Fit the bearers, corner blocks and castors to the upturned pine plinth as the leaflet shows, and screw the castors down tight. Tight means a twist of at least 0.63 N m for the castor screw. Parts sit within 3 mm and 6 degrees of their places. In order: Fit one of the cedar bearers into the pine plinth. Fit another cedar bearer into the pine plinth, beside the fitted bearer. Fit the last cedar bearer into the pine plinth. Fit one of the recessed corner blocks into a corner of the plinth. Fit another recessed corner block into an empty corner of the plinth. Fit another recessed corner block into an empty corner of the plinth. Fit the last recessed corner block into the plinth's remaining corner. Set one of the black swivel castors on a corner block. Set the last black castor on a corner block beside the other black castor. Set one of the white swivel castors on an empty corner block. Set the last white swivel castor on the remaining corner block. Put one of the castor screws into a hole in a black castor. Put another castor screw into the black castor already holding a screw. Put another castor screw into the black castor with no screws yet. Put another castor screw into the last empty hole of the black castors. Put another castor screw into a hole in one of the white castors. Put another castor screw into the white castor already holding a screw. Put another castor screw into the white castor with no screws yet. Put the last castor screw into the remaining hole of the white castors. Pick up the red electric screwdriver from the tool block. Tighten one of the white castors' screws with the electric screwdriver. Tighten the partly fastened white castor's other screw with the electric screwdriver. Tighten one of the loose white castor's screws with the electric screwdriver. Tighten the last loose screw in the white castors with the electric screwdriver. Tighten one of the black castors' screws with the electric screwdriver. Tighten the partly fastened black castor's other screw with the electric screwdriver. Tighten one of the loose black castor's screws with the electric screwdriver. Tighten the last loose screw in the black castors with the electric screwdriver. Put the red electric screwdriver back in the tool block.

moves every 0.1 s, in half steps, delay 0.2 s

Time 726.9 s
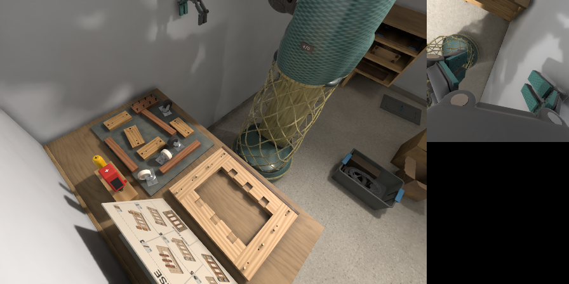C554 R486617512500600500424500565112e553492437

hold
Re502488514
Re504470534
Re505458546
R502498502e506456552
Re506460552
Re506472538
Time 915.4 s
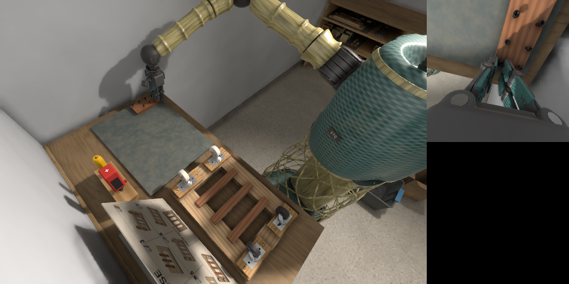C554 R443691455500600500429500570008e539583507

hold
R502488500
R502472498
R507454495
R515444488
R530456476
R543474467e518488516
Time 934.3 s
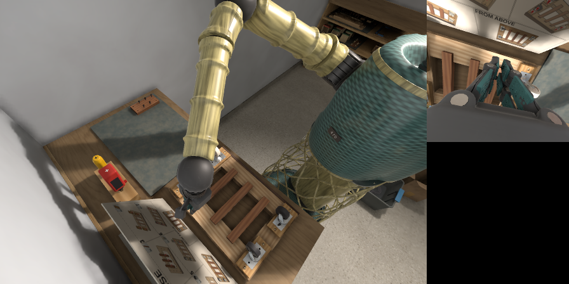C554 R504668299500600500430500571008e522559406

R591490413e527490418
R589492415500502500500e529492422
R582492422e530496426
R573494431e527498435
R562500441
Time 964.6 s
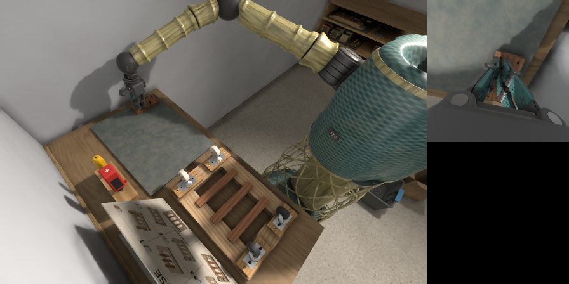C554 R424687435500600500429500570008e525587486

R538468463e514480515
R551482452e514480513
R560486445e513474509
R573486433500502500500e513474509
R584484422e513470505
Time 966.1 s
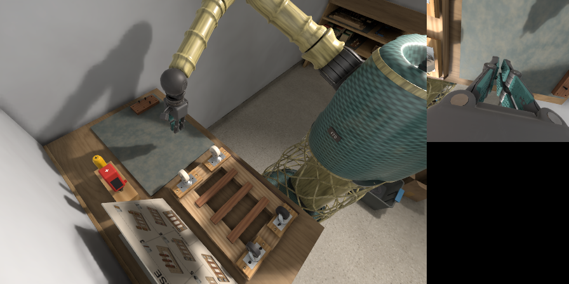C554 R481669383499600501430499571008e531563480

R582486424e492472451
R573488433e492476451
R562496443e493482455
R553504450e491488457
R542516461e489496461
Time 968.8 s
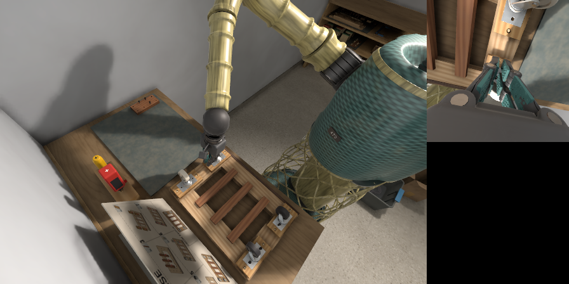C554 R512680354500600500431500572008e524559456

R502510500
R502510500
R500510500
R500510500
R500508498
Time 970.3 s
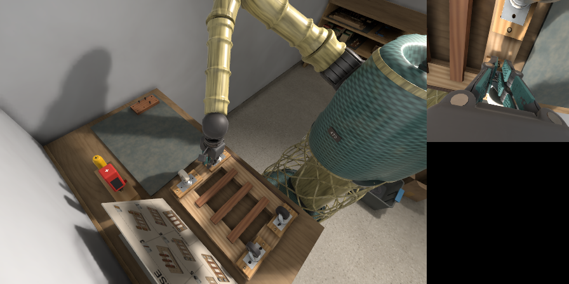C554 R512685355500600500431500573020e523561455

R500492500
R500482500e503498508
R500462502e510490517
R496438504e519474524
R489428513e524470535
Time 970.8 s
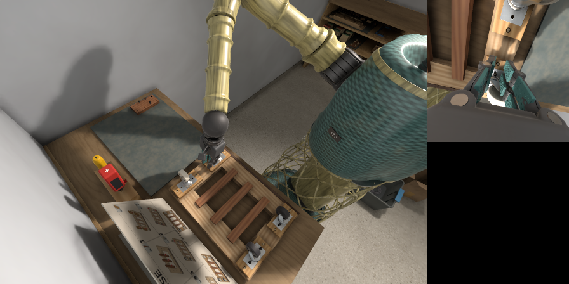C554 R512681355500600500431500573020e524559457

R479432527e523480546
R467452542e520494552
R454472556e519504556
R445492569e515516561
R434502578502498500500e513526565
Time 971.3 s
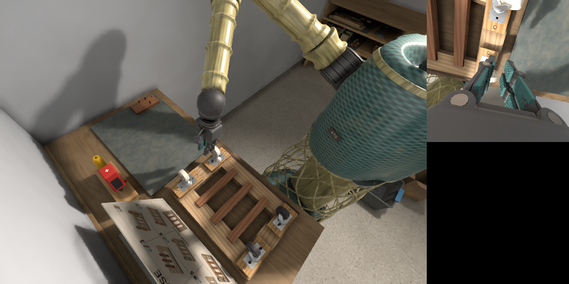C554 R505666364500600499431500572020e530555469

R427510587502498500503e516528567
R422514593e517532564
R423514597500498500500e517532562
R423514597e517532558
R421514598502498502500e516532551
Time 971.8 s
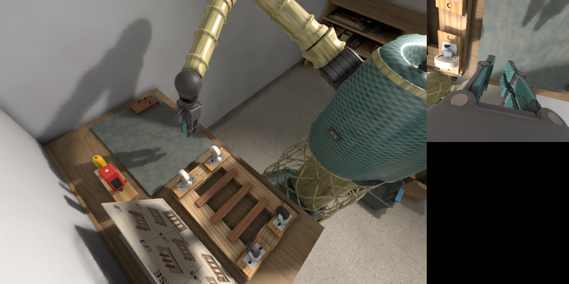C554 R485668387501600499430501571023e534564487

R420516596e513534543
R420516596e513530539
R422514595500498502503e510528533
R422514595e509528529
R424514593e504526520
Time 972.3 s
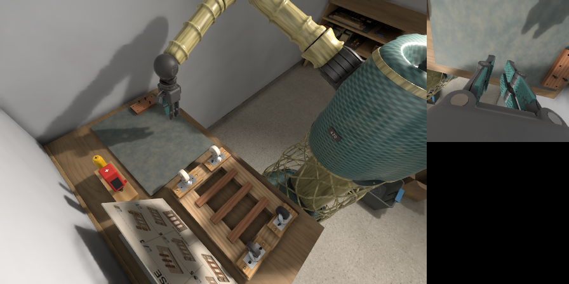C554 R464672414501600499429501570025e538572499

R429512587e502524514
R434510578502498502500e499520508
R441510569e496518504
R450510558e494516501
R457510549e494514499
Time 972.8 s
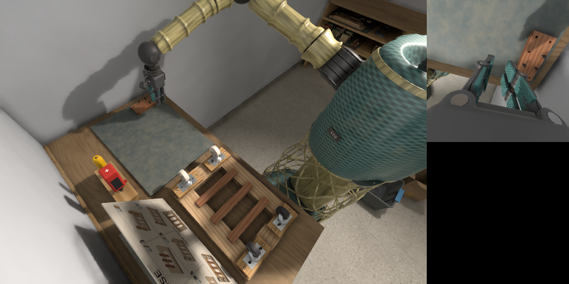C554 R445676437500600499428501569026e538579503

R466510540e494512497
R475512531e494512497
R482516522
R489516511
R496516502
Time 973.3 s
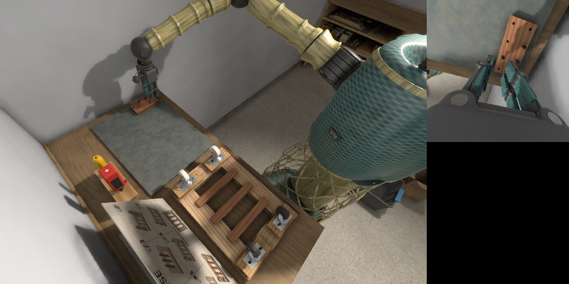C554 R437680447500600500428500570026e536583503

R500512498
R502510498
R502506498
hold
R500500498
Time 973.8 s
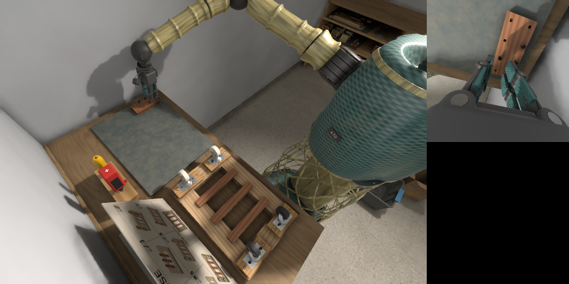C554 R436683448500600500428500570026e536584502

hold
hold
R502498500
hold
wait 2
R502510498
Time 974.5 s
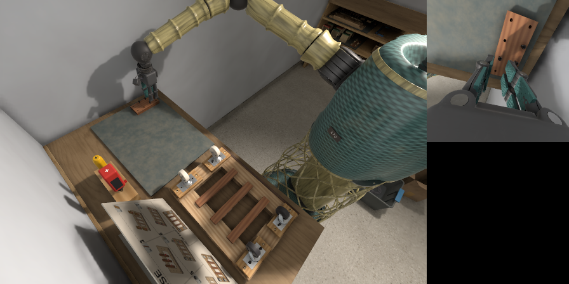C554 R436684448500600500428500570026e536584502

R502522500
R502526500
R502524498
R502518498
R502512500
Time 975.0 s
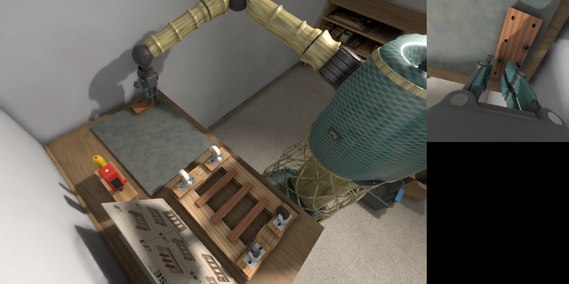C554 R436689448500600500428500570026e534585501

hold
hold
R500498498500502500474
hold
R502500498500500500500
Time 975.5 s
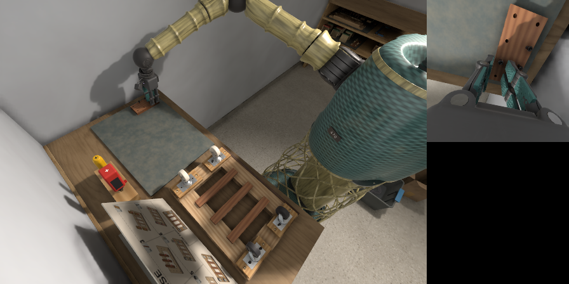C554 R436691448500600500429500570020e534586501

hold
hold
hold
R500486500
R502472500e507494507
R507452495e511488511
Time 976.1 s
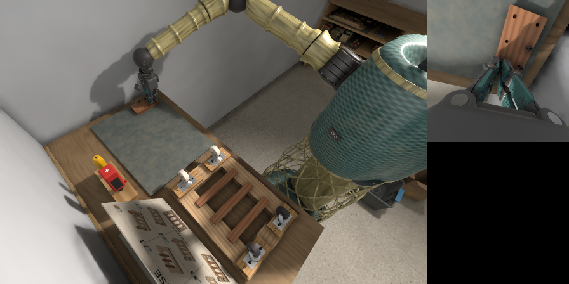C554 R436690448500600500429500570008e534586501

R515444488e513480511
R527450475e513480511
R540466463
R553478454
R566482444
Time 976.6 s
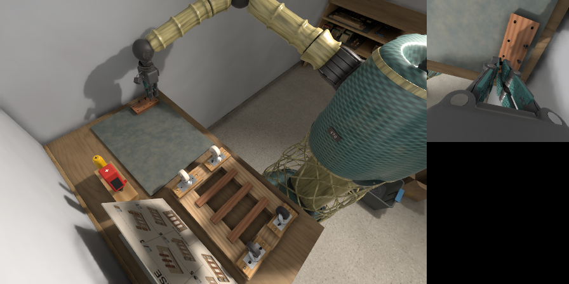C554 R441679444500600500428500570008e538581504

R581482432e517480512
R590478423500502498500e515480510
R595476419e513478505
R597476416e508476497
R599478416e505474493
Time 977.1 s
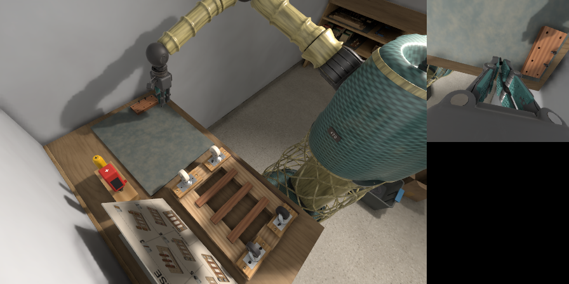C554 R460674428499600500429499571008e543575507

R599476414e500472486
R599478416500502498500e498470480
R601478416e495468474
R599476414e492464467
R597476414e490462463
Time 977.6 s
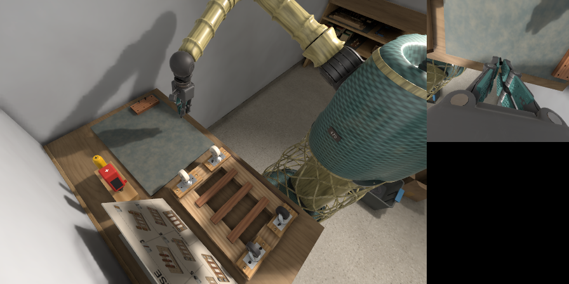C554 R487668406499600501430499571008e543567503

R597478416498502498500e487462455
R594478421e486464449
R584480428e488464451
R573486437e488470451
R564496444e484478451
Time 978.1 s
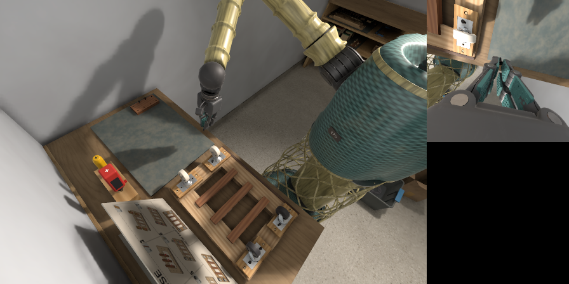C554 R512662384499600500430499572008e540556490

R555510451e480486452
R542532461e477496454
R531548472e475508459
R518558484e476516467
R507556491e477520476
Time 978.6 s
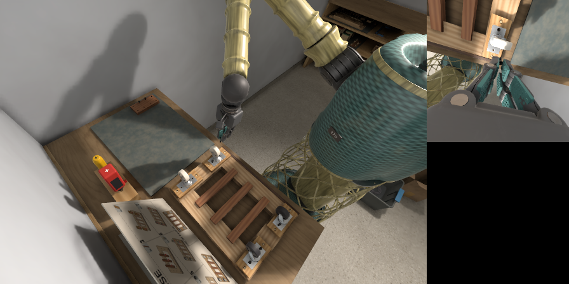C554 R527665372500600500430499572008e535553478

R504542498e484518484
R502526500e491512493
R502516500e494510497
R500512498
R500512498
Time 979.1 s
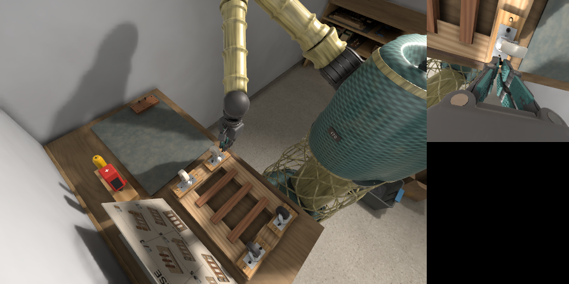C554 R529676370500600500430500572008e531557474

R500510500
R502506500
R502506500
hold
R500504500
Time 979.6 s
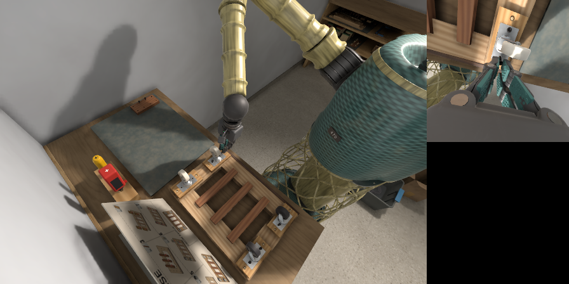C554 R529679370500600500430500572008e530558473

hold
R500500500
hold
hold
hold
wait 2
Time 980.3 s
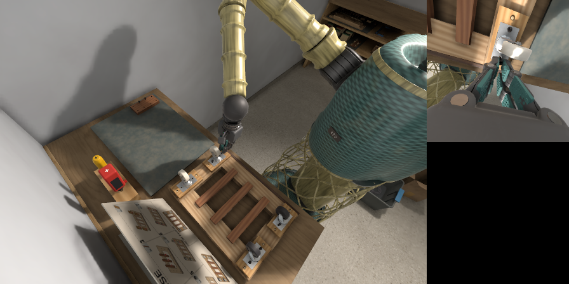C554 R529680371500600500430500572008e530558473

hold
hold
R500500500
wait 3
R500504498
R500508498
R500510500500500502500
R502508500
R502508500
R500510500
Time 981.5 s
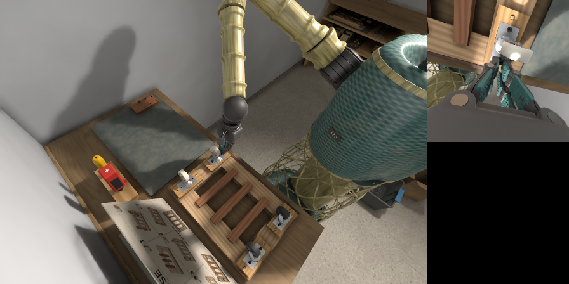C554 R528682370499600500430499572008e529559472

R500510498
R500508498
R500508500
R500506500
R502504500
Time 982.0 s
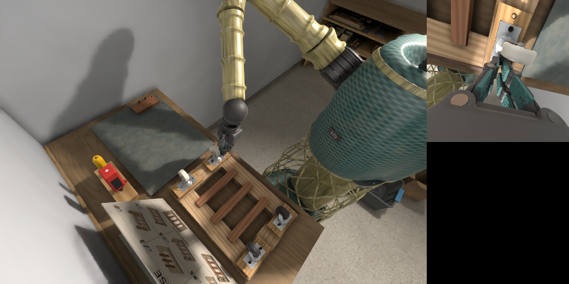C554 R528684370499600500430499572008e528559471

hold
hold
hold
R500498500500500500512
hold
R500500498
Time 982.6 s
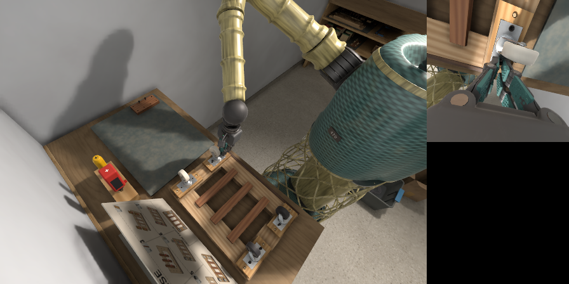C554 R529685371499600500430499572009e528560470

hold
R500494500e501504508
R500480500
R498460502
R494434503e525474527
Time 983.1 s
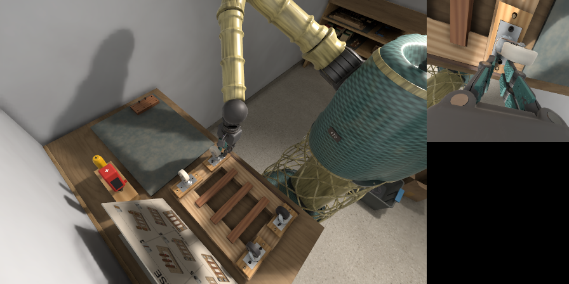C554 R528682371499600500430500572020e528560472

R481424512e531478541
R464430522e532486549
R444452537e526500551
R427478547e518514550
R412496554e514524549
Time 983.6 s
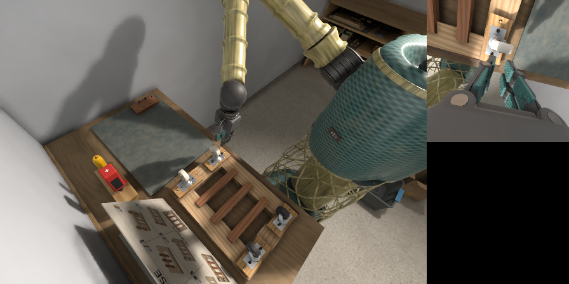C554 R521666375499600499430500572020e536555483

R398508562e509532545
R395512566502498500503e507534540
R393514571e506532534
R391514569e503532528
R391514569e498530520
